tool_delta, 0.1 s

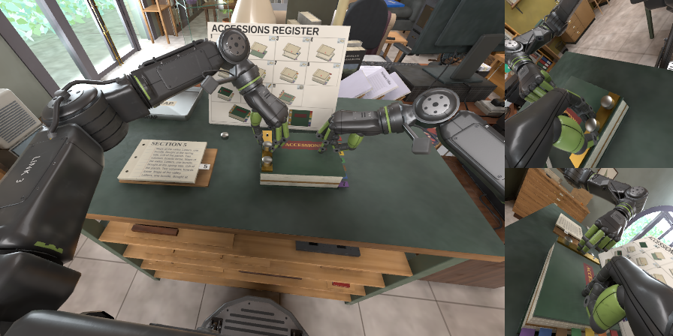R 185 362 379, -34 93 11, -89 -36 30, 0, tips 21 44 80, 17 50 125, 6 44 75, -10 40 66, -20 34 61. L 36 347 390, 0 100 0, -85 0 52, 20, tips 14 -32 124, 24 -66 126, 6 -67 125, -10 -40 66, -21 -39 60. Base. Head 7 49. Camera 430, 0 75 66, 100 0 0

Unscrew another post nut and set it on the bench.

R501496511502500500500t500500500i500497500m500499499r500500500l500500500 L502499500500500449483t502489496i499510497m500506498r500500497l501500497 B500500500
